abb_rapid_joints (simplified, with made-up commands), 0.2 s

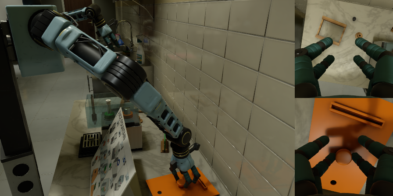R joints 50 60 -102 67 -94 27 -84, 432 -448 802, 21 2 -98, 11 -99 0, 47, tips 19 -32 131, 19 31 131, -19 21 133, -19 -23 133. L joints 68 77 -58 128 -105 80 -50, 471 269 1212, 46 -8 -88, -18 -98 0, 37, tips 18 26 131, 19 -26 131, -19 -26 131, -19 26 131. Torso joints 873. Base. Camera -40 -970 1423, 47 80 -38, 86 -51 -1
T_ROB_R: MoveAbsJ [50.0,60.0,-101.8,67.1,-94.1,27.3,-84.0], v10, fine, tool0;
T_ROB_R: g_MoveTo 47.3;
T_ROB_R: Set_thumb [18.6,-32.1,131.2];
T_ROB_R: Set_index [18.6,31.4,130.8];
T_ROB_R: Set_middle [-18.6,21.3,133.0];
T_ROB_R: Set_ring [-18.6,-22.5,132.8];
T_ROB_L: MoveAbsJ [68.4,77.1,-57.9,128.3,-104.8,79.8,-50.2], v10, fine, tool0;
T_ROB_L: g_MoveTo 36.7;
T_ROB_L: Set_thumb [18.4,26.5,131.2];
T_ROB_L: Set_index [18.6,-26.4,131.0];
T_ROB_L: Set_middle [-18.6,-25.9,131.3];
T_ROB_L: Set_ring [-18.6,26.5,131.3];
Set_torso [873.3];
Set_base [0.0,0.0,0.0];

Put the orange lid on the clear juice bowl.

T_ROB_R: MoveAbsJ [49.9,59.8,-101.8,66.8,-93.9,27.3,-84.3], v10, fine, tool0;
T_ROB_R: g_MoveTo 47.7;
T_ROB_R: Set_thumb [18.6,-32.1,131.6];
T_ROB_R: Set_index [18.6,32.1,131.2];
T_ROB_R: Set_middle [-18.6,6.9,129.4];
T_ROB_R: Set_ring [-18.6,-7.5,129.8];
T_ROB_L: MoveAbsJ [68.5,77.0,-57.9,128.2,-104.9,79.8,-50.2], v10, fine, tool0;
T_ROB_L: Set_thumb [18.4,26.9,131.1];
T_ROB_L: Set_index [18.6,-26.1,131.0];
T_ROB_L: Set_middle [-18.6,-25.7,131.3];
T_ROB_L: Set_ring [-18.6,26.7,131.3];
Set_base [0.0,0.1,0.0];
